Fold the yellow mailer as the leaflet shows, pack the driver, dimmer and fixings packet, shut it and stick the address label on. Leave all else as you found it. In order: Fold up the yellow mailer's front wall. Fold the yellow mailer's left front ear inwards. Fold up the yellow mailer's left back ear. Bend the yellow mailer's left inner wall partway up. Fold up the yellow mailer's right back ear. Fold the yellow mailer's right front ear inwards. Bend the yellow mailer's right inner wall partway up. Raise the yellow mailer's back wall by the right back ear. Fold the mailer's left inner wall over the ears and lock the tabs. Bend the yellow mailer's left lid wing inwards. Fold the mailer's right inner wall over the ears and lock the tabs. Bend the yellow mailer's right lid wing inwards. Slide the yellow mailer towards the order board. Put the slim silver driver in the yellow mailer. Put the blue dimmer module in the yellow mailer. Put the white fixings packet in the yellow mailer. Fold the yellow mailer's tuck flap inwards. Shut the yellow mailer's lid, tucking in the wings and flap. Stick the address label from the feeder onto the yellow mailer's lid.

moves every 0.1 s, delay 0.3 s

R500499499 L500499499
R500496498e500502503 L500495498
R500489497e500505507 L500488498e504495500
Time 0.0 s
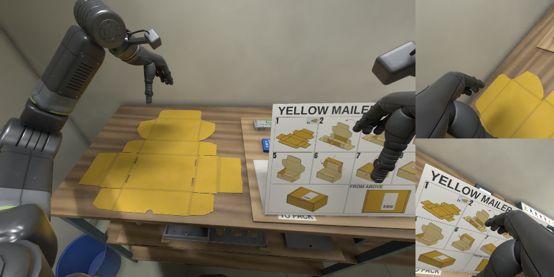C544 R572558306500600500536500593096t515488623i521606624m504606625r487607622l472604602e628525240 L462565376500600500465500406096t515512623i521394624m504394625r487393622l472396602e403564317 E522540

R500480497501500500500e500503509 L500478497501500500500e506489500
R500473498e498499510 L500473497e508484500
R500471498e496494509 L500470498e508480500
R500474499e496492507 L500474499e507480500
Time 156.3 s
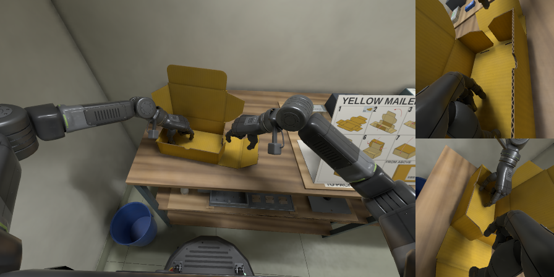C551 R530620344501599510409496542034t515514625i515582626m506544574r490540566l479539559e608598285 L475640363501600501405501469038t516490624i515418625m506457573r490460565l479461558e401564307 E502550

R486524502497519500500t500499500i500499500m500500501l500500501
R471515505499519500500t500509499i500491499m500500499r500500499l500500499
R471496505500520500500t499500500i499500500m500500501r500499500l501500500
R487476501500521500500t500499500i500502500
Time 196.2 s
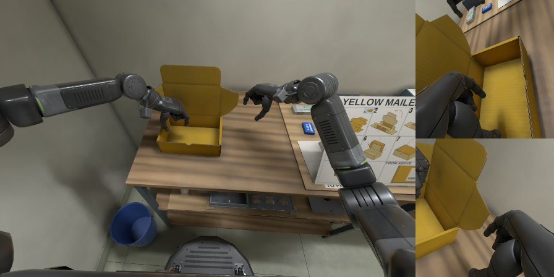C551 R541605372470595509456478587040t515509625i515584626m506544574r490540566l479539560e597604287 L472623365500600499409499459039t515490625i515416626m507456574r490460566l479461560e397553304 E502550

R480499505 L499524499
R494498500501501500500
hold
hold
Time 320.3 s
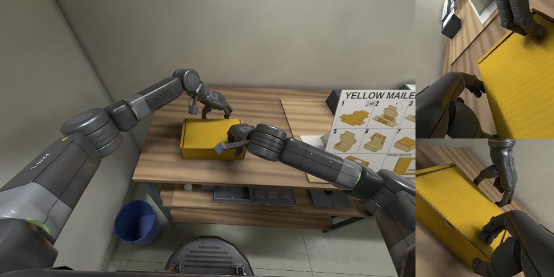C551 R526623342498600509481491598032t517525624i524572625m506572625r490540562l479539556e605595289 L510628383499598518400500491073t515498624i524409625m507409625r490460566l479460560e437576316 E502550

R538466505t499497500r500500502 L467467487497491495500
R541468506r500500502l500500502 L459475482495490493500
R531477504t499498500r500500502l500500502 L453479479495488492500
L451481478495487492500e445499474
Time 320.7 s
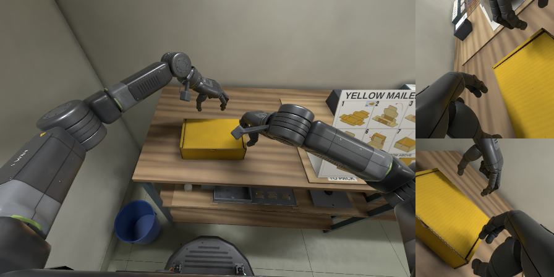C551 R537609344498600509481491598035t516523624i524573625m506573625r490540563l479539557e612587288 L503612381501599516401504485073t515498624i524409625m507409625r490460566l479460560e429570316 E502550

L451481477495487492500e448496471
L451482478494488492500e452496468
L465486484496491494500
R500499499 L484494492498496497500
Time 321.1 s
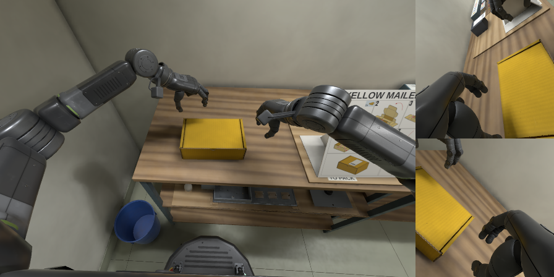C551 R547602345497600509480491598037t515521624i524573625m506573625r490540565l479539559e621580283 L485603373510599511406513468073t515498624i524409625m507409625r490460566l479460560e408570308 E502550

hold
hold
hold
R501492500499493498500t500499500i500501500m500501500 L480496491500494500500
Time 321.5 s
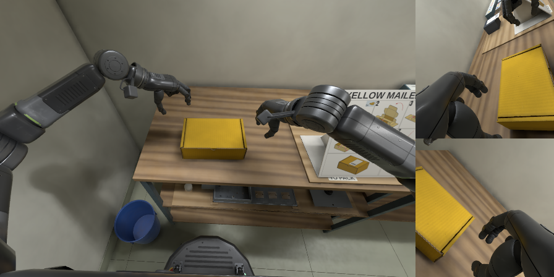C551 R547601346498600509481491598037t515521624i524573625m506573625r490540566l479539559e621580284 L474599368516598508411518458073t515498624i524409625m507409625r490460566l479460560e394569299 E502550

R501484501498485497500 L458494483500488500500
R500479501498481496500 L445493479500485500500
R500479501498480496500 L446493478500486500500
R501480502498480496500 L448493479500486500500
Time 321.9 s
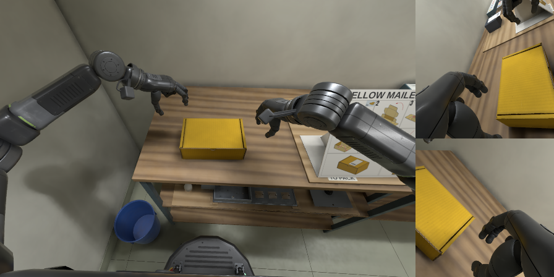C551 R547600346499600508475492596038t515520624i524573625m506574625r490540566l479539559e620579283 L469599365515598508413517453073t515497624i524409625m507409625r490460566l479460560e392568296 E502550

R502480503498480496500 L449493480500486500500
R502480503498480496500 L449492481500485500500
R502480502498480496500 L453493481499486500500
R501481501498480496500 L470495487
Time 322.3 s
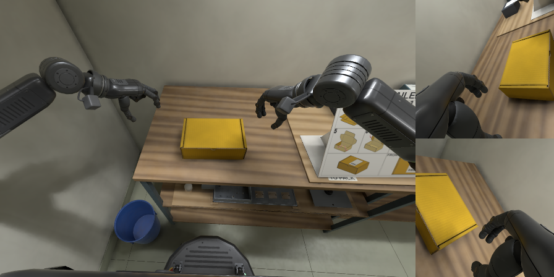C551 R548593347502600505452497587039t515520624i524574625m506574625r490540566l479539559e622574286 L451596358514598511423518439073t515497624i524409625m507409625r490460566l479460560e378565279 E502550

R501481502498481496500 L489498495500497501500
R502481503498481496500
R502481503498480496500
R502481502498480496500
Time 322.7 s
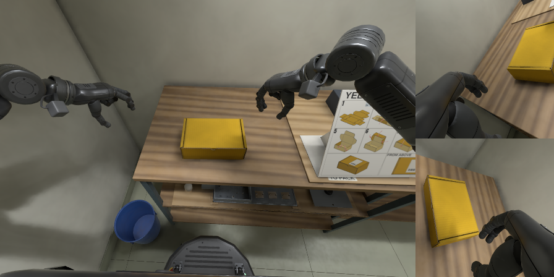C551 R548585348507600504429502570039t515520624i524574625m506574625r490540566l479539559e621569290 L433594351512598513435518426073t515497624i524409625m507409625r490460566l479460560e370559263 E502550

R501480501498480496500
R501480501498481496500
R501480502498481496500
R502481502498481496500
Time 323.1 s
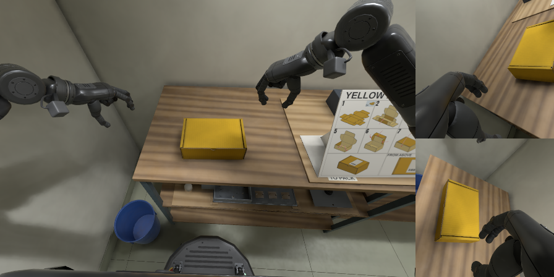C551 R549578349512599503413509548039t515520624i524574625m506574625r490540566l479539559e617565295 L432594351511598513436517426073t515497624i524409625m507409625r490460566l479460560e370559262 E502550

R502481501498480496500
R502481501498480495500e486482513
R502480501498481495500e488476511
R502480501498481496500e491470508
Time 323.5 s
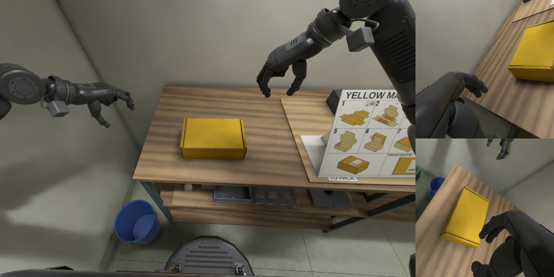C551 R549570350516599504404515522039t515520624i524574625m506574625r490540566l479539559e612560301 L432594351511598513435517426073t515497624i524409625m507409625r490460566l479460560e370559262 E502550

R501480501498480496500e491468506 Le500498500
R502480501498480496500e490467505
R502480501498480496500e489467505
R503483502498481496500e488470503
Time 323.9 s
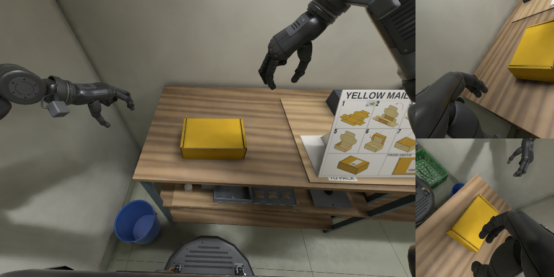C551 R550561351521597507403522491039t515520624i524574625m506574625r490540566l479539559e607551305 L432594351511599513435517426073t515497624i524409625m507409625r490460566l479460560e370559262 E502550

R504485504499481496500e488471501
R506489507500481496500e487473501 Le500500499
R508493509501480496500e488477500
R509494511502480497500e488477500
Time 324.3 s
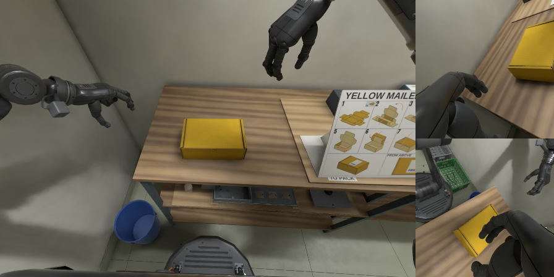C551 R551555352524597510409526467039t515520624i524574625m506574625r490540566l479539559e602538307 L432595352511598513435517426073t515497624i524409625m507409625r490460566l479460560e370558262 E502550

R510499513502480497500e488480499 L501500498
R511499514503480497500e488483500
R511499514504480497500e488484500
R511499513504480497500e489485499
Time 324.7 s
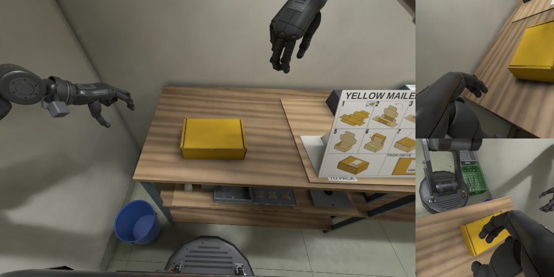C551 R553552356525595518423531444039t515520624i524574625m506574625r490540566l479539559e597528307 L432594352511598513435517426073t515497624i524409625m507409625r490460566l479460560e370558262 E502550

R511499513503480498500e488487500
R512499514503480498500e488490501
R512500515504480498500e489492501
R512500515504480498500e490493501
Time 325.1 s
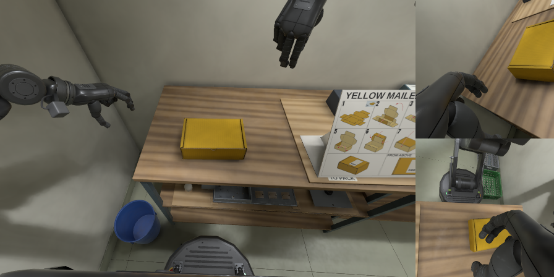C551 R557552364522593530446537425039t515520624i524574625m506574625r490540566l479539559e592521307 L432594351511598513435517426073t515497624i524409625m507409625r490460566l479460560e370558262 E502550

R510499513504481498500e492496501
R507499507503488499500
hold
hold
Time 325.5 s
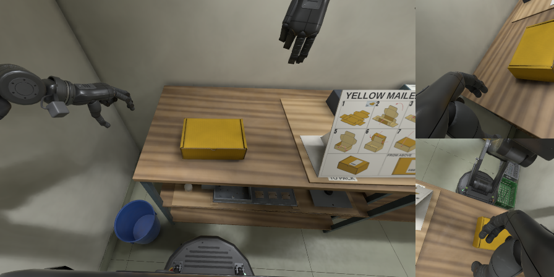C551 R561552371515591539469542415039t515520624i524574625m506574625r490540566l479539559e588517307 L432594351511598513436517426073t515497624i524409625m507409625r490460566l479460560e370558262 E502550

R501499499500500500500
hold
R501499499
hold
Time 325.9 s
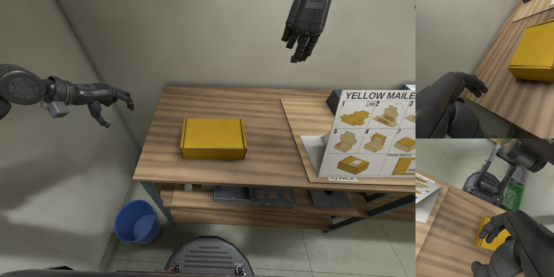C551 R562552372512590542476544413039t515520624i524574625m506574625r490540566l479539559e587517307 L432594351511598513435517426073t515497624i524409625m507409625r490460566l479460560e370558262 E502550

hold
hold
R502498498 L502498499
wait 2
R501499498
hold
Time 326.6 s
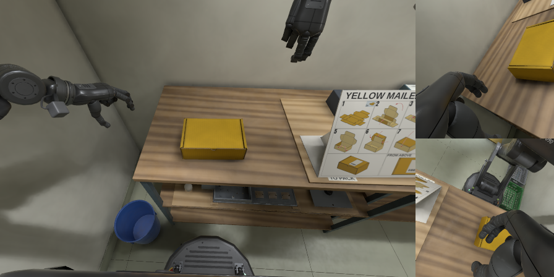C551 R562552372512590542476544413039t515520624i524574625m506574625r490540566l479539559e587517307 L432594351511598513436517426073t515497624i524409625m507409625r490460566l479460560e370558262 E502550

hold
B500498500
B500493502
B500485504
L503498499500500500500 B500477506
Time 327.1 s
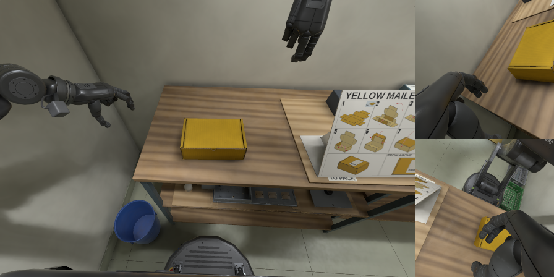C551 R562551372512590542476544413039t515520624i524574625m506574625r490540566l479539559e587517307 L432594351511598513435517426073t515497624i524409625m507409625r490460566l479460560e370558262 E502550

B500469507
B500462509
B500456511
B500450513
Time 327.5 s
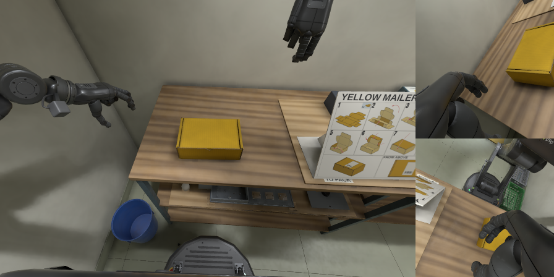C551 R563551372512590542476544413039t515520624i524574625m506574625r490540566l479539559e588517307 L433594351512598513436518426073t515497624i524409625m507409625r490460566l479460560e370558263 E502550

B500445514
B500440515
B500435516
B501432517
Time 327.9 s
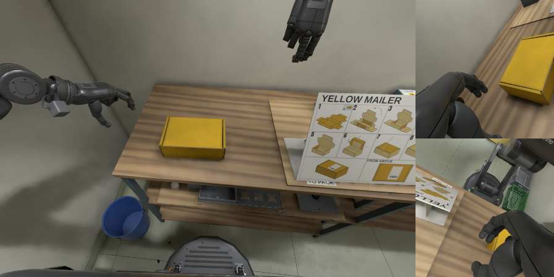C551 R563551372512590542476544413039t515520624i524574625m506574625r490540566l479539559e586517307 L433594351511598513436517426073t515497624i524409625m507409625r490460566l479460560e368558263 E502550

B501430517
L501499499 B500429518
B500430518
B501429518
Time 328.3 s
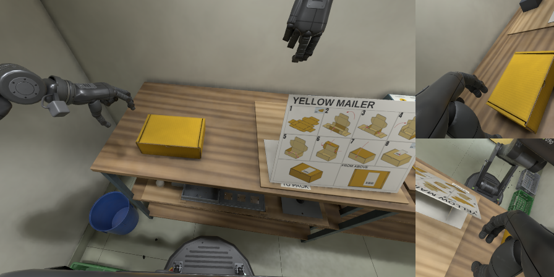C551 R563551372512590542476544413039t515520624i524574625m506574625r490540566l479539559e588517307 L433594352511598513436517426073t515497624i524409625m507409625r490460566l479460560e370558263 E502550

B501431517
B500434516
B500435516
B500440515
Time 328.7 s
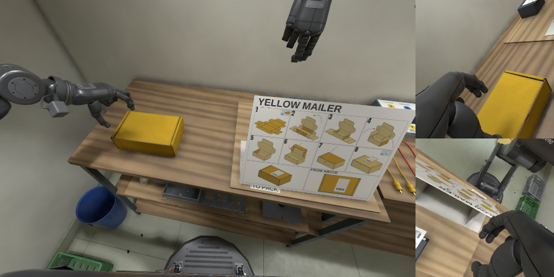C551 R562551372512590542476544413039t515520624i524574625m506574625r490540566l479539559e584517307 L432594351511598513436517426073t515497624i524409625m507409625r490460566l479460560e366558263 E502550

B500444514
B500450513
B500456511
B500463509
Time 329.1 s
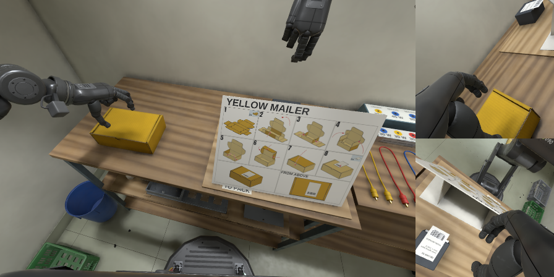C551 R562552372512590542476544413039t515520624i524574625m506574625r490540566l479539559e584517307 L432594351511598513436517426073t515497624i524409625m507409625r490460566l479460560e366558263 E502550

R498499499 B500470507
B500477506
B500485504
B500492502
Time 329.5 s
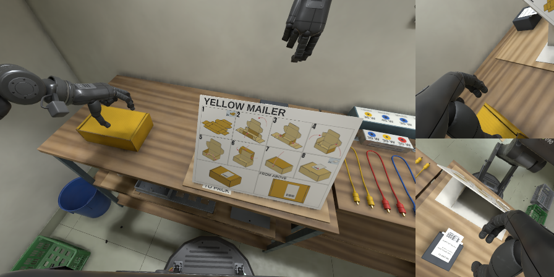C551 R562552372512590542476543413039t515520624i524574625m506574625r490540566l479539559e585517307 L432594351511599513436517426073t515497624i524409625m507409625r490460566l479460560e367558263 E502550

hold
hold
hold
hold
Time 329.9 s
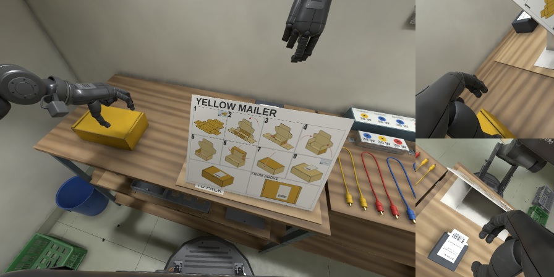C551 R562552372512590542476544413039t515520624i524574625m506574625r490540566l479539559e586517307 L432594351511598513436517426073t515497624i524409625m507409625r490460566l479460560e369558262 E502550

hold
R502521499
R501543500
R501555500e517523502
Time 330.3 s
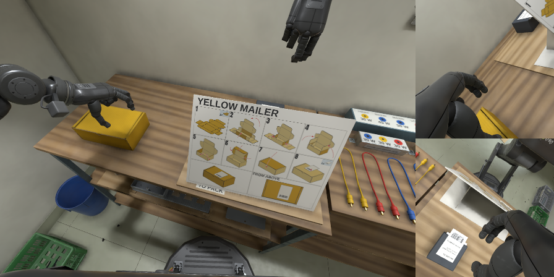C551 R563552372512590542476544413039t515520624i524574625m506574625r490540566l479539559e588517307 L432594351511598513436517426073t515497624i524409625m507409625r490460566l479460560e370558262 E502550

R501553500500499500500e514521501
R500553500e511523502
R501553500e509525503
R501554500500499501500e507525503
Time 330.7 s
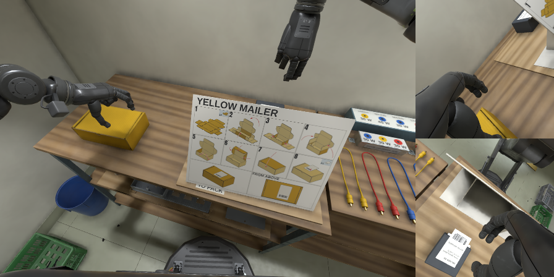C551 R562568372512590542476544413039t515520624i524574625m506574625r490540566l479539559e592523308 L432594351511598513436517426073t515497624i524409625m507409625r490460566l479460560e370558262 E502550

R501554500e506525502
R500553500e503523503
R500550500
R500532499
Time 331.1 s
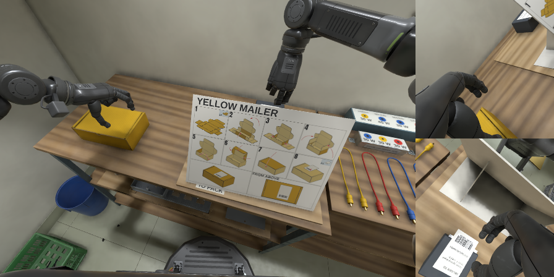C551 R562591373512590542477543413039t515520624i524574625m506574625r490540566l479539559e596533309 L432594351511598513436517426073t515497624i524409625m507409625r490460566l479460560e370558262 E502550

R501512499
hold
hold
hold
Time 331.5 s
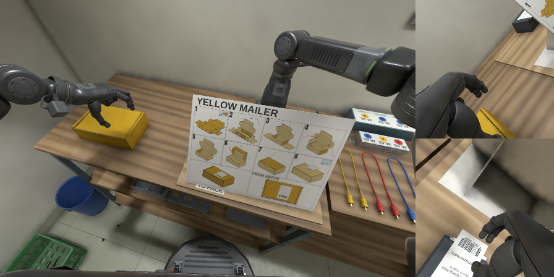C551 R562608373511590542477543413039t515520624i524574625m506574625r490540566l479539559e596542311 L432594351511598513436517426073t515497624i524409625m507409625r490460566l479460560e370558262 E502550

hold
hold
R500499500
hold
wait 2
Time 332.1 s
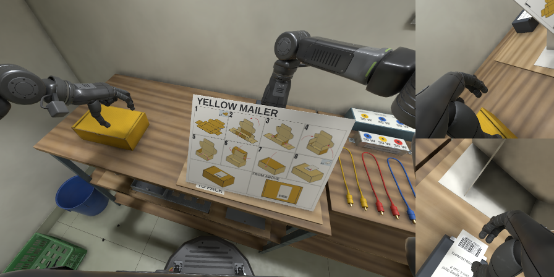C551 R562607373511590542477543413039t515520624i524574625m506574625r490540566l479539559e596542311 L432594351511598513436517426073t515497624i524409625m507409625r490460566l479460560e370558262 E502550

R502511496
R503523493
R503529492
R503525495
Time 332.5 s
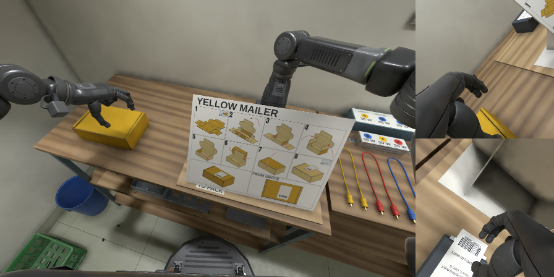C551 R562607373511590542477543413039t515520624i524574625m506574625r490540566l479539559e596542311 L432594351511598513436517426073t515497624i524409625m507409625r490460566l479460560e370558262 E502550

R502521499
R502518502e495507503
R502511506
R504505509
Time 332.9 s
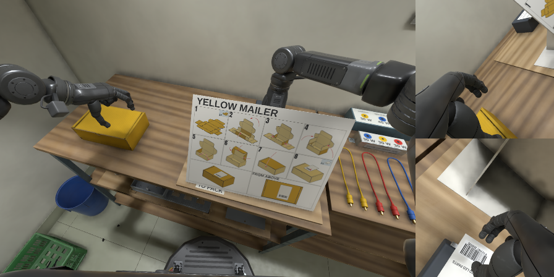C551 R563617371511590542477543413039t515520624i524574625m506574625r490540566l479539559e597547310 L432594351511598513436517426073t515497624i524409625m507409625r490460566l479460560e370558262 E502550

R504500511
R504498511
R503494508
R502490504501500500500
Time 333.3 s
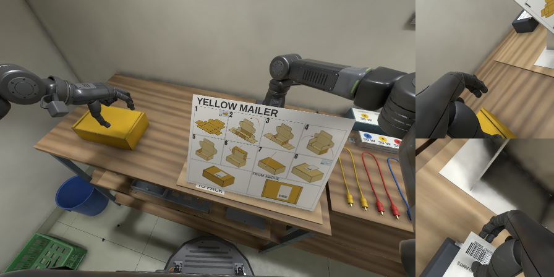C551 R563623374511590542477543413039t515520624i524574625m506574625r490540566l479539559e595549312 L432594351511598513436517426073t515497624i524409625m507409625r490460566l479460560e370558262 E502550

R502486502
R502487501
R502491500
hold
